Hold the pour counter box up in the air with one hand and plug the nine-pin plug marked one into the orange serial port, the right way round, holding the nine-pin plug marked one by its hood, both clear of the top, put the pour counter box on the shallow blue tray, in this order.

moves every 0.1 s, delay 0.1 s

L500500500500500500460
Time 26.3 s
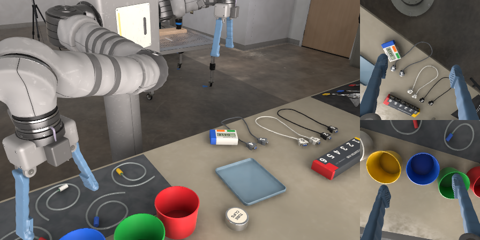C530 R443598344500600500553500585124e476557417 L535573518500600500550500587124e561523596

R497495503500503502500 L500501500500500500460
R491486508500509504500 L500501500500500500460
R483473516499517508500 L500503499
R475461523498525512500 L500504499500501500460
R469451531496532516500 L501505498501501501469
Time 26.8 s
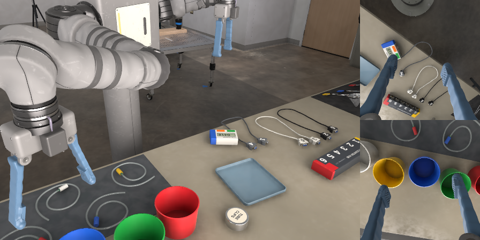C530 R438591348493600499566505575124e478555419 L535574518500600500550500587075e561523596

R465444536495537520500 L501505498
R464440541492541522500 L501505498
R463438544490543524500 L501506498
R465437547488544527500 L501506498
R468438550486544529500 L501506498500501500500
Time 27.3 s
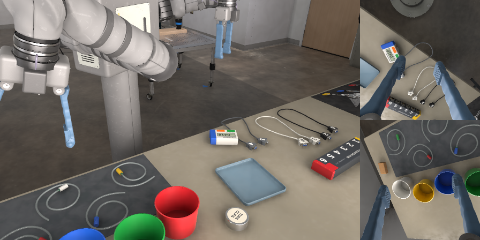C530 R424567364463593499589536527124e483553424 L535576517499600501551500586058e561524595

R473441552484543531500 L501506498501501500500
R478444554483542532500 L501506498
R484448556483540534500 L501506498
R491451557483538536500 L501506498500501501500
R498454559484536537500 L501506498
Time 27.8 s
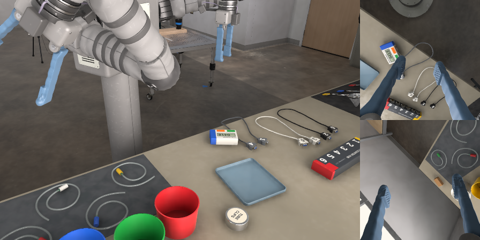C530 R415544386429569510563570467124e483563428 L536579516499600502552499586058e562525594

R505458561485535538500 L501506498501501501500
R511462561485534538500 L501506498
R516466561486534539500 L501506498
R521469560486534539500e482539503 L501506498
R525473559486534539500 L501506498500501500500
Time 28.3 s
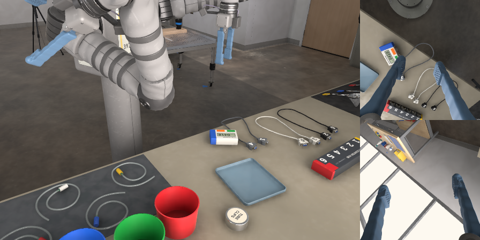C530 R418529411412531536499575433124e478580430 L536581516498600503552499585058e562526593

R531477557486534538500 L501506498
R535482555486535537500 L500507498501501501500
R541488553485536536500 L500507498
R546495552483537535500e470525488 L501506498501501501500
R552502550481538533500 L501506498
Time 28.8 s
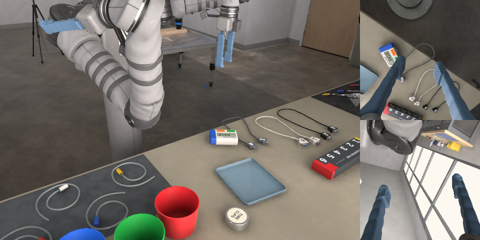C530 R432522433431502572435542436124e468593427 L536584515497600504553498585058e562527592

R558508547479538531500 L501506498500501500500
R563517543476537528500e442510459 L501506498500501500500
R568527539474535525500e422500443 L501506498501501500500
R570538535471532521500e422489441 L501506498501501500500
R569548530470528516500 L501506498501501500500
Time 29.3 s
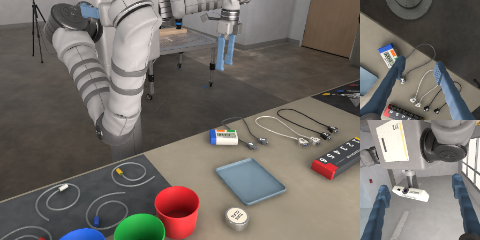C530 R457529452470512595405494471124e446595411 L537586514497600505555498584058e563528591

R567555526470523511500 L501506498
R564558522470519507500 L501506498500501500500
R560561519471515504500 L500506498501502500500
R558562518472511502500 L501506499
R555565516474508500500e509485495 L501506498
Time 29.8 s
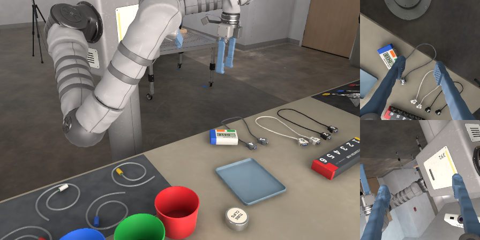C530 R482551462490548587403478501124e438586401 L537589513497600506556497583058e563529589

R553566515475505499500 L501506498500501501500
R552568514477503498500 L500506498500502501500
R550568513478502497500 L500506498
R549569513480500496500 L501506498501502500500
R548570512481499495500 L501506498
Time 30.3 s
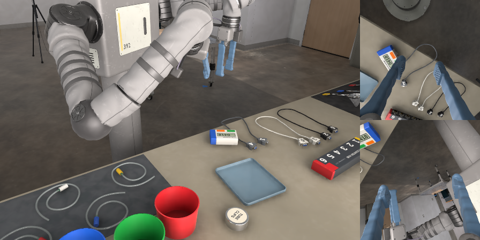C530 R503579469494573568402482511124e445582402 L537591512496600507558497581058e563530588

R547570512482497495500e524505516 L501506498501502500500
R547571512483496494500 L501506498
R546571512484495494500 L501506497500502500500
R545572511484495493500 L501506497500502500500
R543570510485495493500 L500506497500503500500
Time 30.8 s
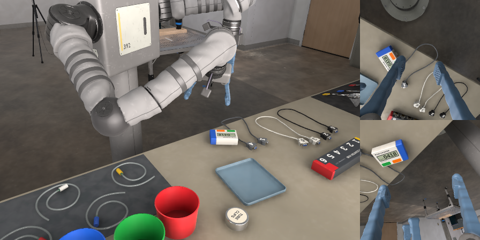C530 R522607474495587550401491508124e455584410 L538594511496600508560496580058e564531587

R540566510486495493500 L500505498
R534557508488495494500 L500505498501502501500
R528546506490496495500
R519531504493497496500 L500503499500501500500
hold
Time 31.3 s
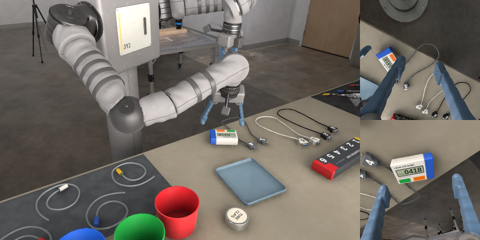C530 R536630478499594535400499501124e463587418 L538596511496600508562496578058e564532585

R504507501
L500500500500500500500
hold
hold
R500504500
R501510501500501500500
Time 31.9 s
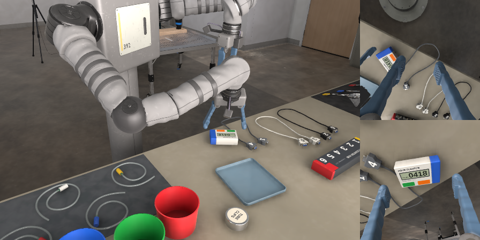C530 R536631478500594534400500501124e463588419 L538596511496600508562496578058e564532585

R501517502
R501522502e496507502
R500524501e495507502
R500524500e495508502
R500521500e495509503
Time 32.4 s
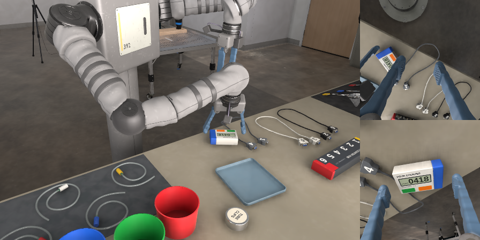C530 R536638479500594534400500502124e462591420 L538596511496600508562496578058e564532585

R500517500e496508503
R500510500e497505502
Re498502500
hold
R500500500500501500460
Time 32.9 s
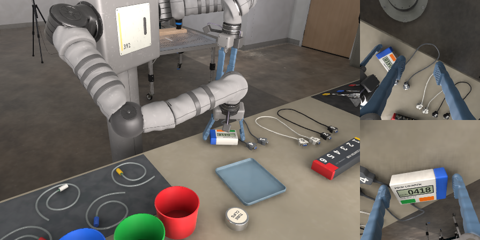C530 R536644479500594534400500502124e461593421 L538596511496600508562496578058e564532585

R500500500500501500460
R500500500500500500460
R500500500500500500460
R500500500500500500490
R500500500500500500490
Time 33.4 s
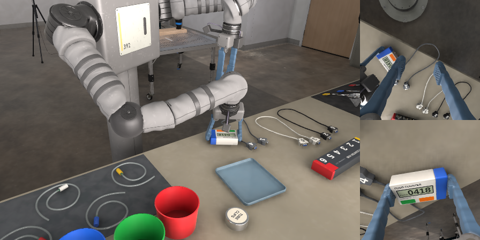C530 R536644478501594534400500502102e461593421 L538596511496600508562496578058e564532585

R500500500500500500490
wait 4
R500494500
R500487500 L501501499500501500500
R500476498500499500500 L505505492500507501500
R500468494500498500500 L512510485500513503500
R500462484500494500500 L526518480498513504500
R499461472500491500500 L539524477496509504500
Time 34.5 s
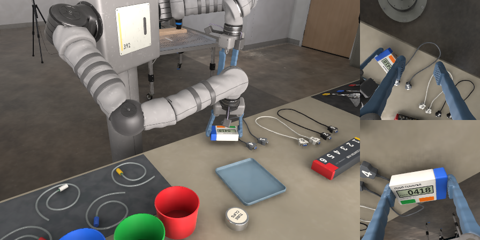C530 R536636478500594534400500501102e463588418 L540598508495599509569497573058e564533583

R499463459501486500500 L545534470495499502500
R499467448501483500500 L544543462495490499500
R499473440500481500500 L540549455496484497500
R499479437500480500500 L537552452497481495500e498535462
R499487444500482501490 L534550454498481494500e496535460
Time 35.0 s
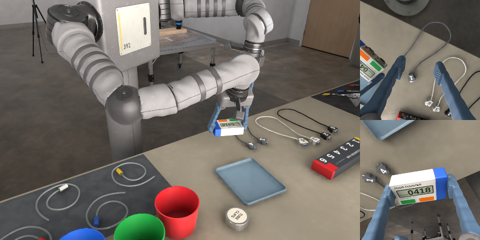C530 R536623459493594534402500480092e463572409 L557613494493600503564502577058e565543574

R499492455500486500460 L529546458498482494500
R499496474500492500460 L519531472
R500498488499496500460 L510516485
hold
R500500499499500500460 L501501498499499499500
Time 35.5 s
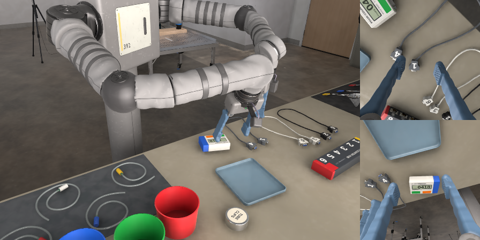C530 R536620445488594532406500465063e463566406 L567627481498600501549500587058e563551563

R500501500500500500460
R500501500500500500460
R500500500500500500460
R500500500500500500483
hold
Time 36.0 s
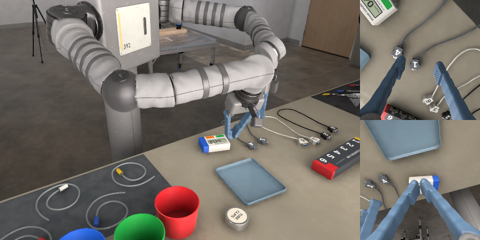C530 R536620445488594532406500465000e463566406 L567627481498600500549500587058e563551564

R499501503500501500540
R496504510500502500540 L501502498
R492508519500503500540 L502503497500499500500
R488513531500504500540 L502505494500498499500
R485516540500506500540 L503506493500497499500
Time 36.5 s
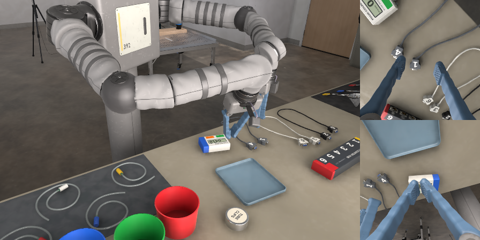C530 R535621448489594532406500467026e461569406 L567628481498600500548500588058e563552563

R483518545500507500540 L503507492500497499500
R482517544500507500540 L504507493500497499500
R485515537501505500540 L503506494499497499500
R489511528501504500531 L503504495
R494506516
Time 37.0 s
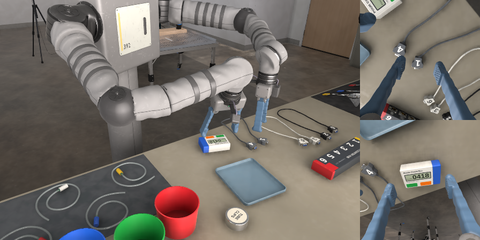C530 R528628465491594533403500475116e458579409 L568631478500600500544500590058e562553560

hold
L500501500
hold
hold
R500506500 L500508500500500500480
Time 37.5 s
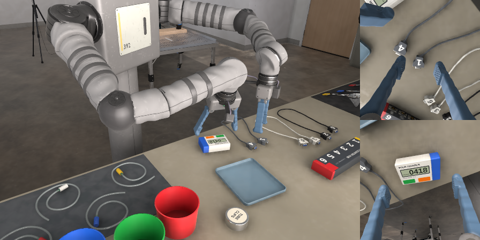C530 R527629468492594533403500476124e458580409 L569631477500600500544500590058e562554560

R500513500 L500516500
R499521500 L500526500501499500500
R500526499500501500500 L500530500
R500528499 L500530500
R500528500 L499526500
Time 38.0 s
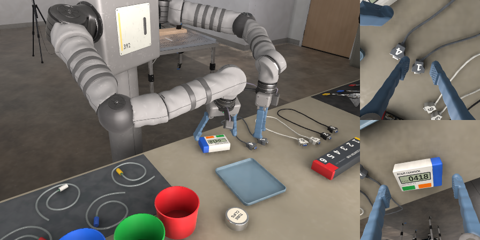C530 R527637468492594534403500477124e457584410 L569640477500600501543500590038e561558558

R500524500 L500520500
R500519500 L499515500
R500512500 L500509500
hold
hold
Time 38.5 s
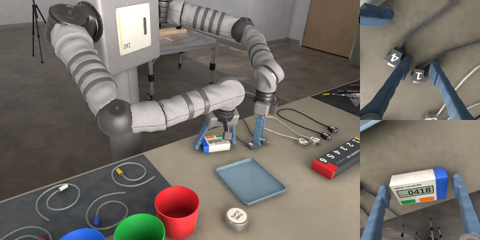C530 R527644468492594533403500477124e456587412 L569646477500600501543500590038e560562558

R500500500500500500460 L500500500499500500462
R500500500500500500460
R500500500500500500460
hold
hold
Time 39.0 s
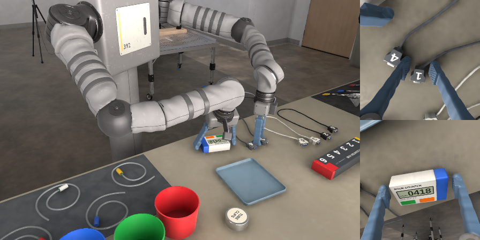C530 R527644468492594533403500477113e456587412 L569646477500600500543500590021e560562558

R500500500500500500460
R500500500500500500490
R500500500500500500490
R500500500500500500490
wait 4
L500495500
L499488500
L495479501500503500500
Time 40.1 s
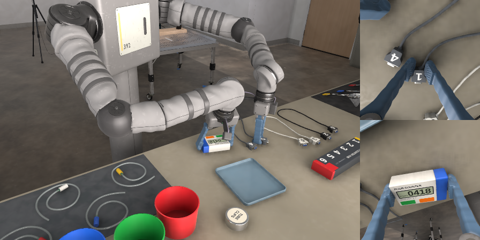C530 R527644468492594533403500477103e456587411 L569645477500600500543500590018e561561559

L488472502500506500500
L477467505500512499500e505482509
L466465507500518499500
L456463509499523499500
R500499500 L451463510499526500500
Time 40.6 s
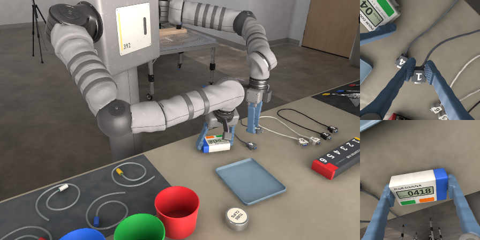C530 R527644468492594533403500477103e456587411 L559632479502600498559500581018e563554562

R500493500 L447466512499527500500
R500485500e502496499 L445470512500529500500
R502471499500499500500 L444477512500529499500
R506460497500498500500 L445482512500529499500
R515452492500495500500 L452488510499525500500e499493495
